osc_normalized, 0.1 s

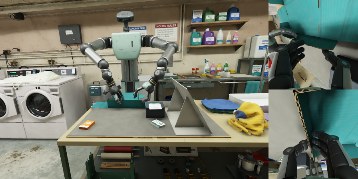R 588 -23 878, 0 37 -93, -100 6 3, 0, tips 0 -13 142, 23 2 144, 0 2 144, -23 2 144. L 612 124 912, 0 -64 -77, 20 76 -62, 51, tips 0 35 145, 23 -33 146, 0 -33 146, -23 -33 147. Base. Camera 1567 146 1222, -97 -6 -24, -5 100 -4

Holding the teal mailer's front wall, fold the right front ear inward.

[0.000, 0.000, 0.000, 0.000, 0.000, 0.000, 1.00, 0.000, 0.000, 0.000, 0.000, 0.000, 0.000, 0.000, 0.000, 0.000, 0.000, 0.000, 0.000, -0.076, -0.035, -0.003, -0.023, 0.022, 0.061, 0.20, 0.000, 0.000, 0.000, 0.000, 0.000, 0.000, 0.000, 0.000, 0.000, 0.000, 0.000, 0.000, 0.000, 0.000, 0.000]
